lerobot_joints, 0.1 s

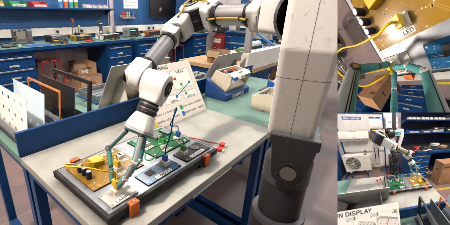R joints 91 28 -120 111 -114 33 80, 413 89 928, 16 49 -86, -94 -19 -28, 10, tips 0 -16 198, 1 2 195, -14 9 198. Torso joints 480. Base. Camera 35 580 1377, 39 -84 -37, -90 -43 2
{"j1.pos": 91.2, "j2.pos": 27.9, "j3.pos": -119.6, "j4.pos": 111.3, "j5.pos": -113.8, "j6.pos": 33.4, "j7.pos": 79.8, "grip.pos": 6, "thumb_x.pos": 0.0, "thumb_y.pos": -15.7, "thumb_z.pos": 197.7, "index_x.pos": 1.1, "index_y.pos": 1.8, "index_z.pos": 194.8, "middle_x.pos": -13.7, "middle_y.pos": 8.9, "middle_z.pos": 198.5, "t1.pos": 480.2, "forward.pos": 0.0, "left.pos": 0.0, "turn_left.pos": 0.0}

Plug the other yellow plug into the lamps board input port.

{"j1.pos": 91.0, "j2.pos": 27.6, "j3.pos": -119.7, "j4.pos": 110.9, "j5.pos": -113.8, "j6.pos": 33.3, "j7.pos": 79.7, "grip.pos": 12, "thumb_x.pos": -1.0, "thumb_y.pos": 11.3, "thumb_z.pos": 187.7, "index_x.pos": -8.9, "index_y.pos": -3.2, "index_z.pos": 190.7, "middle_x.pos": 17.8, "middle_y.pos": -23.0, "middle_z.pos": 177.6, "t1.pos": 480.1, "forward.pos": 0.0, "left.pos": 0.1, "turn_left.pos": 0.0}
